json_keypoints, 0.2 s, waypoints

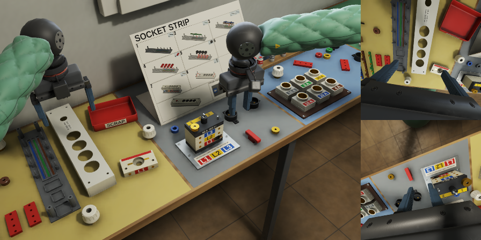R 728 -124 135, 0 0 -100, 3 100 0, 36. L 869 305 200, 0 0 -100, 0 -100 0, 110. Camera 147 323 747, 68 -31 -67, -46 -89 -5
{"right": {"points": [728.5, -124.2, 254.9, 727.1, -152.4, 135.0, 728.9, -96.4, 134.8]}, "left": {"points": [869.7, 305.4, 320.5, 869.4, 240.4, 200.4, 869.4, 370.4, 200.5]}}

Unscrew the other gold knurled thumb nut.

{"right": {"points": [737.3, -75.4, 262.4, 725.6, -101.3, 142.5, 749.0, -50.3, 142.3]}, "left": {"points": [869.3, 305.4, 320.6, 869.2, 240.6, 200.5, 869.2, 370.6, 200.7]}}
